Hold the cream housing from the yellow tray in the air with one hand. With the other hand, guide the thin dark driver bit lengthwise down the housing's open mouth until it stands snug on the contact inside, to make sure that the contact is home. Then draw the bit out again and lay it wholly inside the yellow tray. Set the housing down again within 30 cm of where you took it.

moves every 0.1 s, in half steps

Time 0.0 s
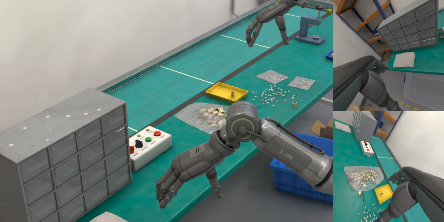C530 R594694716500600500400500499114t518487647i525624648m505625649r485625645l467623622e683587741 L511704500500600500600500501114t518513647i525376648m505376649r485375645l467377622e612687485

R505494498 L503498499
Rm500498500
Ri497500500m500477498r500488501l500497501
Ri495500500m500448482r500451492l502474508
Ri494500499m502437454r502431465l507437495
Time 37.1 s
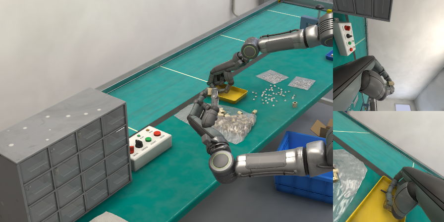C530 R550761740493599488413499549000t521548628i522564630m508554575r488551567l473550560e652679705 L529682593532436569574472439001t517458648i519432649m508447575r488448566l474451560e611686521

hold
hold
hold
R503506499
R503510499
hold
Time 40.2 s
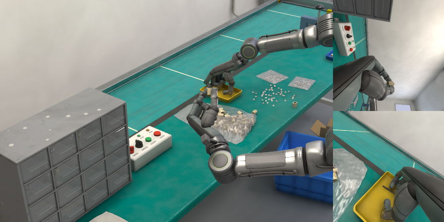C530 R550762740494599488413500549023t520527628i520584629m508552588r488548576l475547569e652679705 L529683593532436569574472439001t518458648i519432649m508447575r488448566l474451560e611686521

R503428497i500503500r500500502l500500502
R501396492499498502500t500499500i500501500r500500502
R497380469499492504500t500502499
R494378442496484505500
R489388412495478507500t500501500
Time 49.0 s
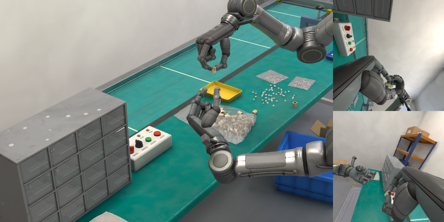C530 R534683631491593463413475458003t521540628i522567630m508553575r488552566l474549561e629684686 L529683593532436569574472439015t518468648i518421649m507448588r488452578l474453571e611686521

R528560624512538490500
R528560624512538492500
R526560623512538490500
R526558623512538490500
R526558623512538490500
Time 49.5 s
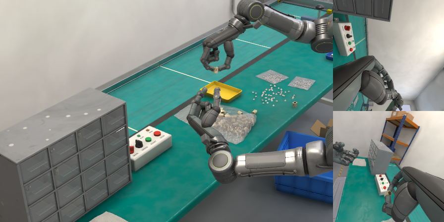C530 R538696657490596473403484481003t521540628i522567630m508553575r488552566l474549561e644681700 L529683593532436569574472439015t518468648i518421649m507448588r488452578l474453571e611686521

R527560621512538490500
R527560621511538489500
R526560623511538489500
R526558623512538490500
R526560623512538490500
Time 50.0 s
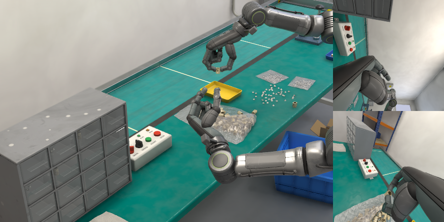C530 R543709683491598482400492506003t521540628i522567630m508553575r488552566l474549561e655677708 L529683593532436569574472439015t518468648i518421649m507448588r488452578l474453571e611686521

R526558623512538492500
R526560623512538490500
R524558623512538490500
R526560623512538490500
R524560623512538490500
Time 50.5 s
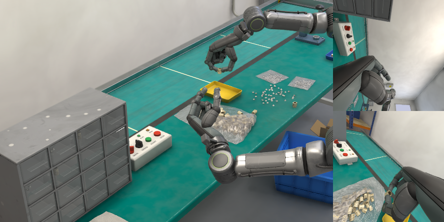C530 R547721709495600492405498531003t521540628i522567630m508553575r488552566l474549561e661674712 L529683593532436569574472439015t518468648i518421649m507448588r488452578l474453571e611686521

R524560623512538490500
R522562622512538490500
R522568616512536492500
R518588593509530493500
R514608565508522495500
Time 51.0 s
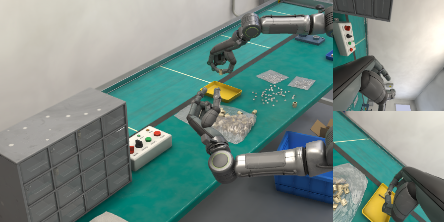C530 R551735733501600499416501554003t521540628i522567630m508553575r488552566l474549561e659674712 L529683593532436569574472439015t518468648i518421649m507448588r488452578l474453571e611686521

R510618536
R505616515
R502594501
R501572496
R502546494
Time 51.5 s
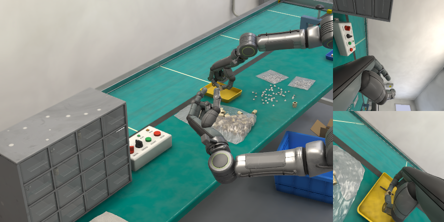C530 R552757738503600501419502558003t521540628i522567630m508553575r488552566l474549561e654681704 L529683593532436569574472439015t518468648i518421649m507448588r488452578l474453571e611686521

R501528496
R500514496
hold
R501500496
hold
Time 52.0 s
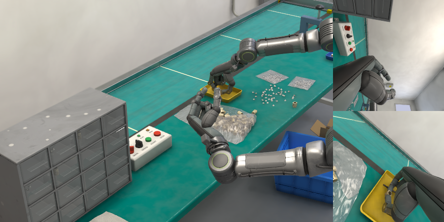C530 R552760738502600501419501558003t521540628i522567629m508553575r488552566l474549561e653682702 L529683593532436569574472439015t518468648i518421649m507448588r488452578l474453571e611686521

hold
Rt500504498i501496498
Rt500500501i500499500
Rt500499500i500501500
hold
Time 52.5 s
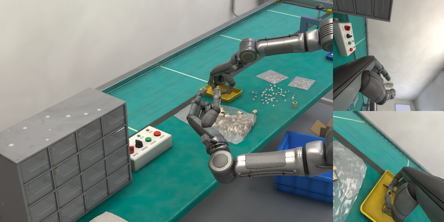C530 R552760738502600501419501558004t521539628i522568630m508553575r488552566l474549561e653682702 L529683593532436569574472439015t518468648i518421649m507448588r488452578l474453571e611686521

Rt500499500i500501500
Rt500499500i500501500
Rt500494501i499506500m500500501r500500501
Rt500491502i499511500m500499506r500500504l500498504
Rt500493500i499509500m500499507r500497507
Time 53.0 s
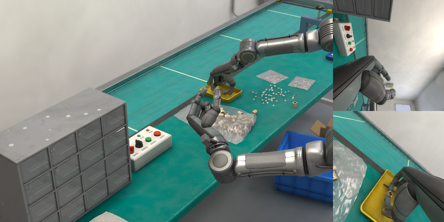C530 R552761738502600501419501558013t521533629i521575629m508553577r488551568l474549562e653682702 L529683593532436569574472439015t518468648i518421649m507448588r488452578l474453571e611686521

Rt499498499m500500507r500495506l501498507
Rt500501499m500500507r500498506
Rr500500505l501500504
Rt500501500m500500504r500500502l500500502
Rr500500502l500500502
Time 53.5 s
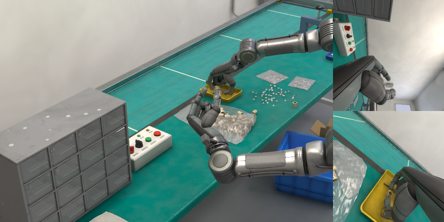C530 R552761738502600501419501558017t520531628i521580630m508552587r488548577l475547570e653682702 L529683593532436569574472439015t518468648i518421649m507448588r488452578l474453571e611686521

R501486498
R501472498
R503450499
R504430501
R507414505
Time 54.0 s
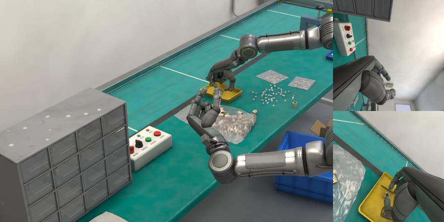C530 R552755738502600501419501558017t520532628i521580630m508552588r488548578l475547571e655681704 L529683593532436569574472439015t518468648i518421649m507448588r488452578l474453571e611686521

R509408510
R512414509
R510428508
R508450507
R507472503
